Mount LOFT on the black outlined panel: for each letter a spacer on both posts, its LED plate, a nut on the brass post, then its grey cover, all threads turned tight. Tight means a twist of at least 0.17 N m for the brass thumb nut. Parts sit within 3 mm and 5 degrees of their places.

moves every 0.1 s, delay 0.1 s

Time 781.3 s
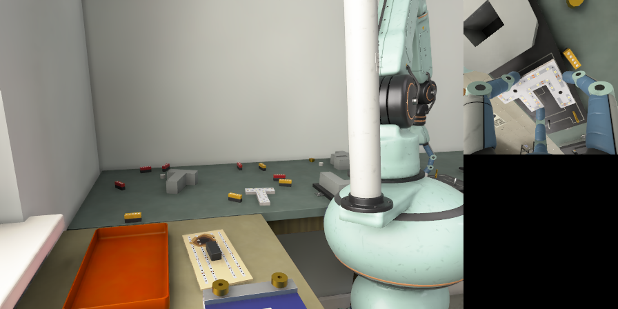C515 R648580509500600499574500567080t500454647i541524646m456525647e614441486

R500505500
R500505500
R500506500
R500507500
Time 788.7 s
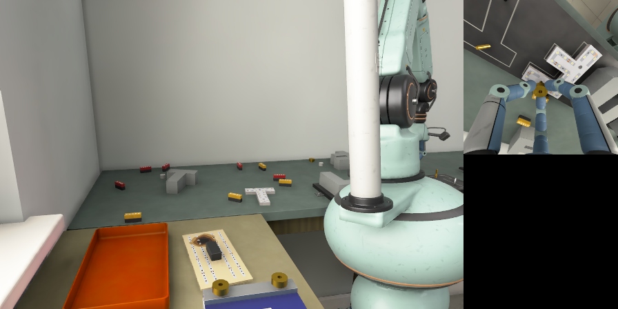C515 R652579517500600500404500473018t500483646i514508645m485509645e615443487

hold
R499502500
R499504500
R500505501
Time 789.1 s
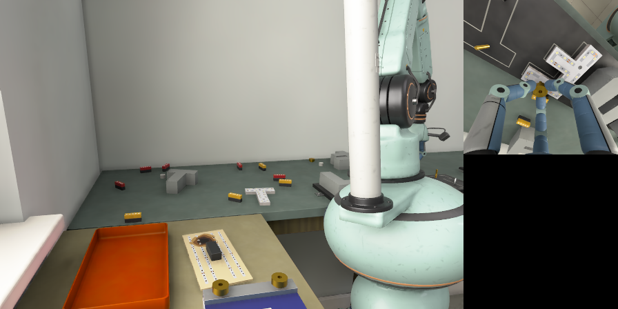C515 R652580517500600500404500473018t500483646i514508645m485509645e616443488

R500505501
R500505500
R500505499
R500504500
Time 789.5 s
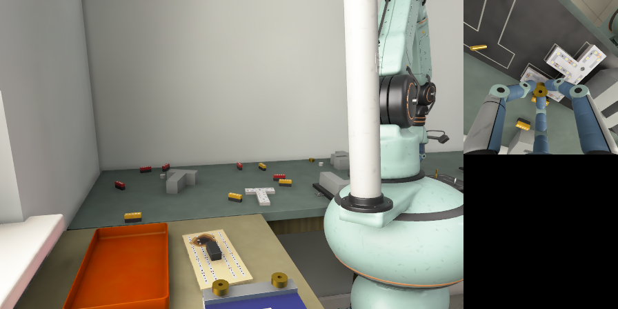C515 R652582517500600500404500473018t500483645i515508645m485509645e617444489

hold
hold
R500501501499524500500t500512494i483492491m515490491
R500501501499549500500t500511495i484493492m514491492
R500501500500558500500t500510495i485494492m512490493
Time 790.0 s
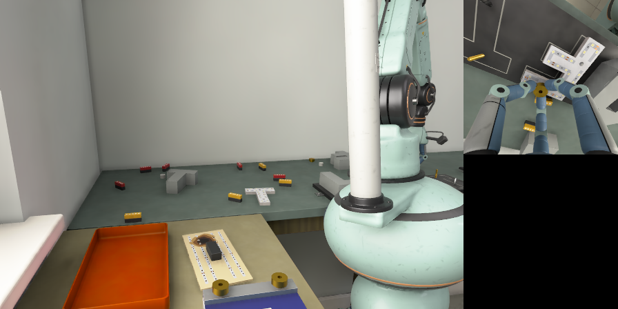C515 R652582517500600500400500508018t500483645i515508646m485510645e617444489

R500501500500559500500i485494493m511491494
R500501500500560500500t500509496
R500501500500560500500i486494493
R500501500500560500500m511492494
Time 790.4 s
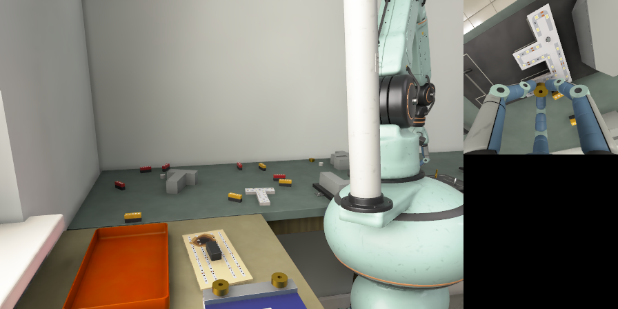C515 R652582517501600500444501583019t500483645i515508646m485509645e616444489

R500501500500559500500i486495493
R500501500501560500500
R500501500501561500500
R500501500500560501500
